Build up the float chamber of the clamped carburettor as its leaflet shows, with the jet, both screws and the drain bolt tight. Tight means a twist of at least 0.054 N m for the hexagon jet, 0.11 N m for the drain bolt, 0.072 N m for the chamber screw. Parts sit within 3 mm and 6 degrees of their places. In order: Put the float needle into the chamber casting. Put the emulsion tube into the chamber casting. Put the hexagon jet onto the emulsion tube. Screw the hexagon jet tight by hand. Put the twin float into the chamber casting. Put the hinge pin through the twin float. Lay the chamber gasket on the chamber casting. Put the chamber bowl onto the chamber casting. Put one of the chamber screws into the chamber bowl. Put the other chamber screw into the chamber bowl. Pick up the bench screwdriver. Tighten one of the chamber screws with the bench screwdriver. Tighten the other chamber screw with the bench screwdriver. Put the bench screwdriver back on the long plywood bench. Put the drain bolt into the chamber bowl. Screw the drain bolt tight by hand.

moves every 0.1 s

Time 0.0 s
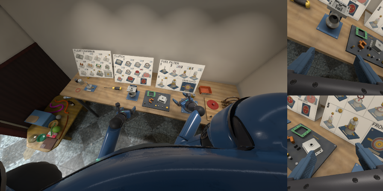C557 R575678363473551582586474544094e543651250 L468679336519565573597478495094e437649215

hold
R500492500 L494500500499498500500
R499480500 L483499500496495500500
R493475501500494494500 L472498499493492501500
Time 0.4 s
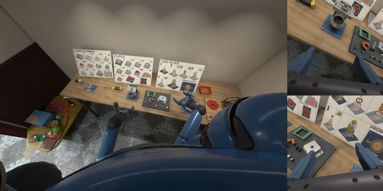C557 R574672363473552581585473545094e543651250 L463679336515568572598478501094e438649216

R483478503500484485500 L463498497491490501500
R476485505502478480500 L458498494490488501500
R473492505505476478500 L456497492489487501500
R473496505507474478500 L457497489489486500500
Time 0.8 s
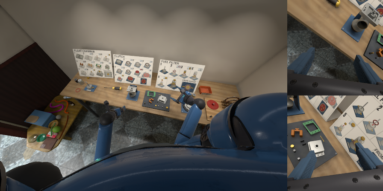C557 R564667365465558574554448566094e546651253 L445677333502579562596480521094e442650218

R473497504507474478500 L458496485489486500500
R472497502507474479500 L459495482489486499500
R472497501508473479500 L460494480489486499500
R473497501508473479500 L464494478489487499500
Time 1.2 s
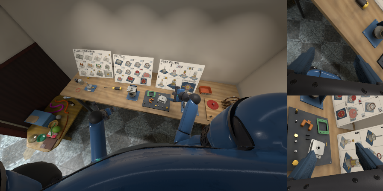C557 R553666366457562566511431572094e548651257 L429676326493587550590483541094e444650222

R473497501509473480500 L468494477490488498500
R474496500510473481500 L474494480492489498500
R474496498510472482500 L481496484493492499500
R474497497510472482500 L489498489495495499500
